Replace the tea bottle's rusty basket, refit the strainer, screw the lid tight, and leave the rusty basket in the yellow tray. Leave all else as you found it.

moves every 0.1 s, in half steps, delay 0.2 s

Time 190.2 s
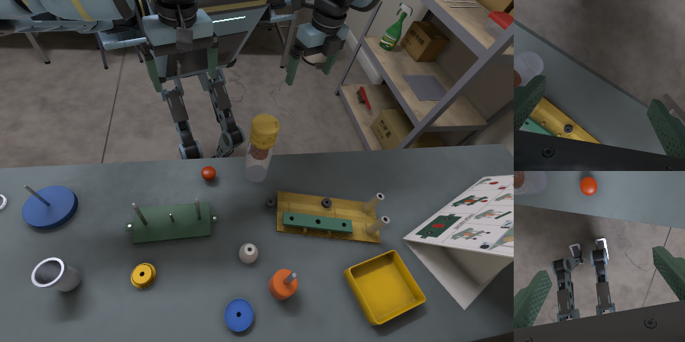C556 R476593363501600500414501449110e402556348 L547600388499600500587500550110e596556448

hold
B501499504
B504498513
B509496526
B513493540
B517491551
B520490560
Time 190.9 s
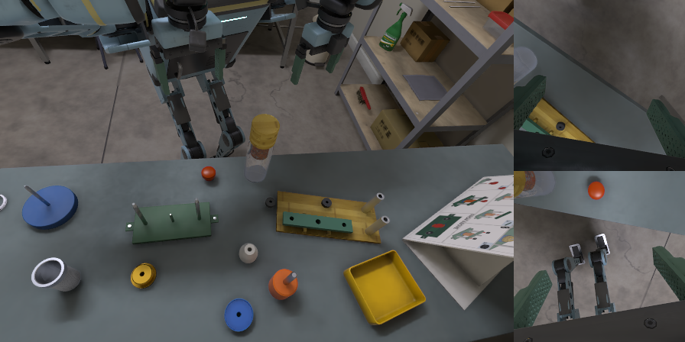C556 R482592362501600500417501445110e407556343 L551600390500600500584500554110e597556451

B522489567
B523489571
B524489573
B524489573
B523489570
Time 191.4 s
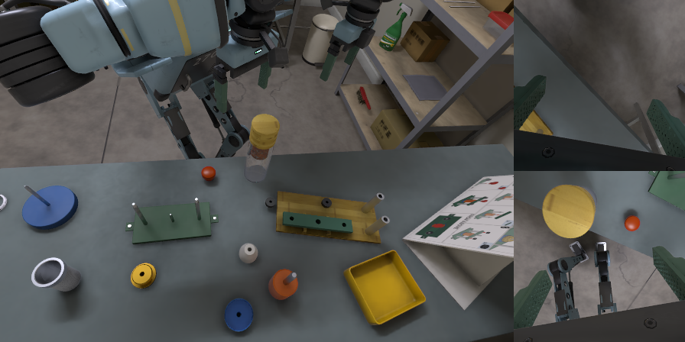C556 R510593356501600500433501426110e440556321 L570600400499600500568500573110e599556470

B521490564
B518491556
B515492547
B511494535
B507496523
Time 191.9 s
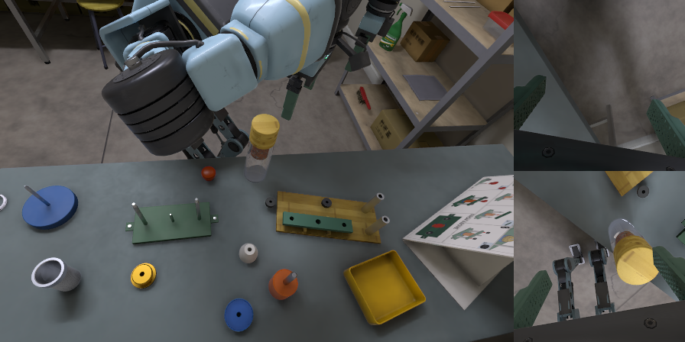C556 R537593358501600500452500413110e481556306 L585600414499600500550501587110e597556491

B503499510
hold
hold
hold
hold
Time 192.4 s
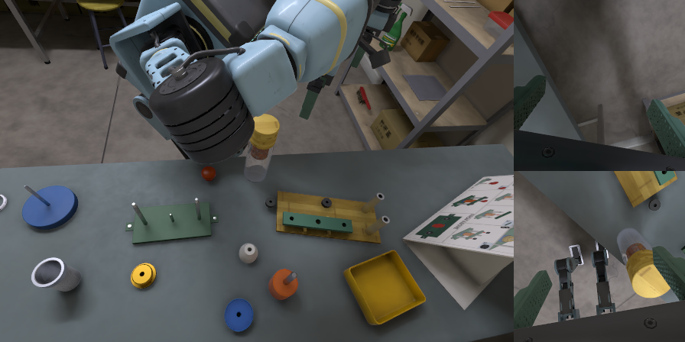C556 R545593360501600500458500409110e494556304 L589600420499600500543501590110e595556497

hold
hold
R493500498500518500471 L489506488495492505494
R486502495500538500500 L476514477489484513500
R482502494500550500500 L464520464482478519500
R478502495500556500500e474490496 L456526455477472524500
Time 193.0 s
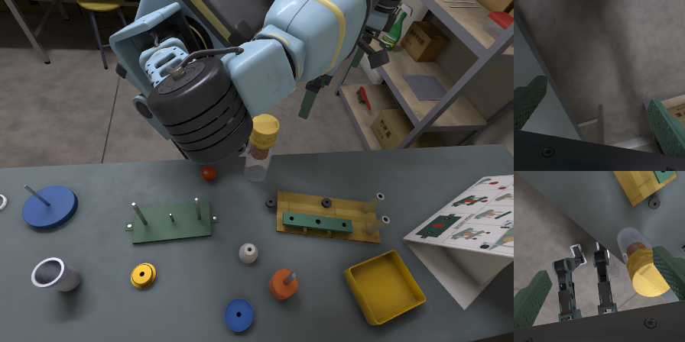C556 R545593360501600500453501412105e493556304 L588600419498600498541502591104e595557497

R478502493500560500500 L451528452477468531500
R478502493500560500500e484508492 L451528451479468532500
R478502493500560500500 L450526449480470534500e510532500
R480504493500560500500 L448526449480470536500e510536498
R478502493500560500500e487512491 L451526451483472537500e508540498
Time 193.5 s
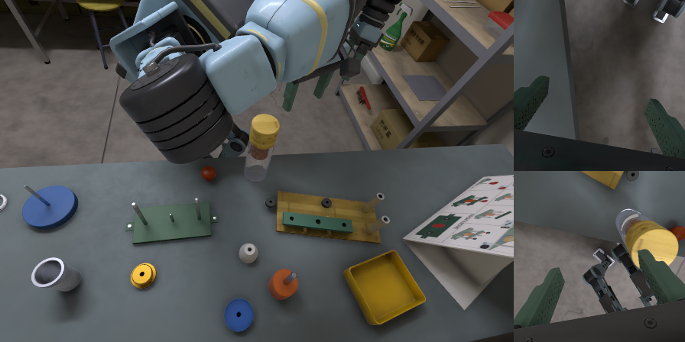C556 R539593358501600500415501447081e487555302 L576607407477595477512526596104e598565497

R478504493500560502500 L451526451485472539500
R480504493500560502500 L451524451485474539500
R478504493498560500500e482506494 L451524452485476541500
R478504495498560500500e485512491 L451522452488478542500
R478506493500560500500 L451522452490478544500
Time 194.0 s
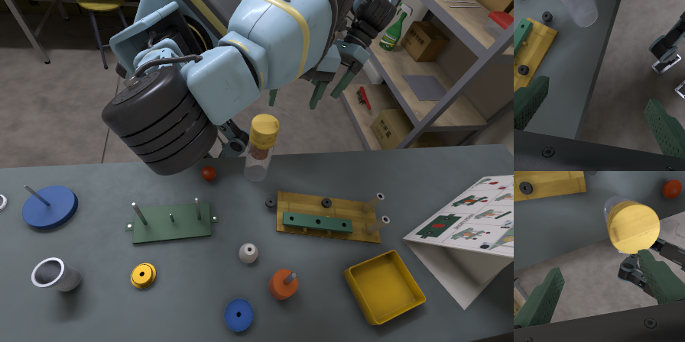C556 R533594356500600500400500503081e482557300 L562614393456577454474538589104e601576495

R480506493500560500500e479510491 L452522450490480544500
R480506493500560500500e484514492 L453522452491482546500
R480506495500560500500 L453520454491484546500
R480508495500560500500 L453518452493486547500
R480510495500560500500e484514494 L453516452493488547500
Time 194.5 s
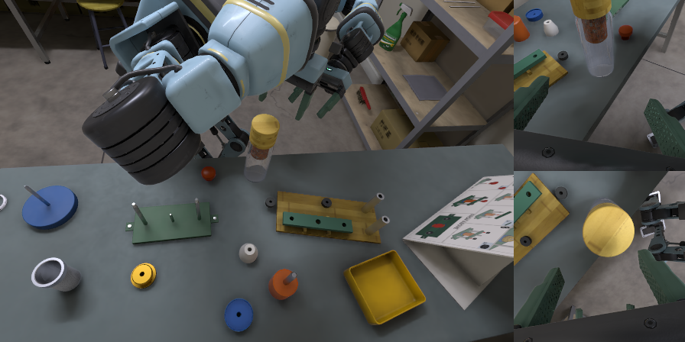C556 R527596354500600500417500556081e477560298 L548620380440549437443528577104e602592490

R480512495500558500500e486516493 L456514455495490545500
R486512495500552500500 L467512465497494536500
R491510498500542500500 L477508475496496526500
R496508499500524500500 L489504488497498513500
L497500497
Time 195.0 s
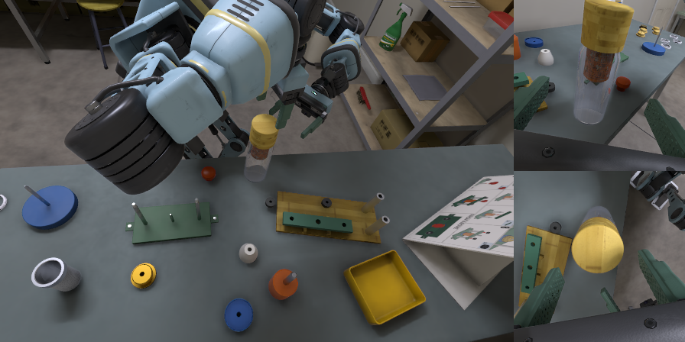C556 R522598353500600500459500591081e472563296 L536624368432519429428503570104e598614481

hold
hold
R502500500500528500500 L491502490
R502502500500558500500e504506499 L482504478
R500502500498576500500 L471508466
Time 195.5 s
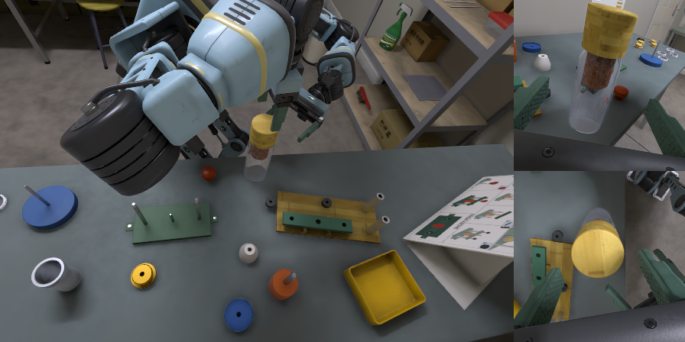C556 R521599352500600500469500595081e471563296 L535624366432514428427500569104e596619480

R500502498498584500500 L463510458
R502502500500586500500 L460508454
R502504500500588500500e501504498 L458508455
R502504500500588500500 L458510455
R500504498500586500500 L462510456
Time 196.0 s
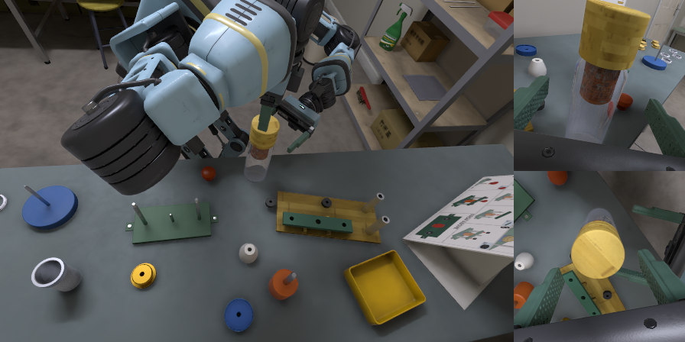C556 R522600352500600500530500595081e471563296 L528626358432514428428500569104e594618468

R500502498500576500500e500506498 L468506465500500500500
R500500500500562500500 L478504477
R500502502500536500500 L491502488
hold
R500500500 L500500500
